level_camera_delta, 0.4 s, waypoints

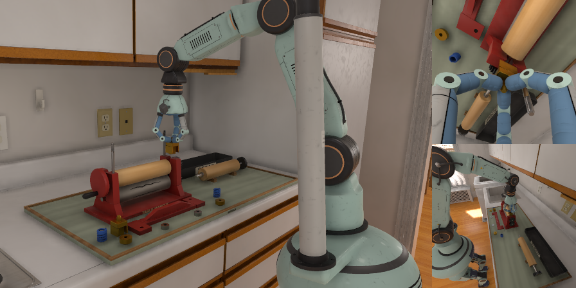R -127 239 1130, 0 100 -1, -76 0 64, 7, tips 0 -11 131, 10 5 131, -10 6 131. Base. Camera 426, 1 21 98, 100 -4 0

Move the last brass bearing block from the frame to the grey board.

R560519475500500500493t500508495i489494492m511494492
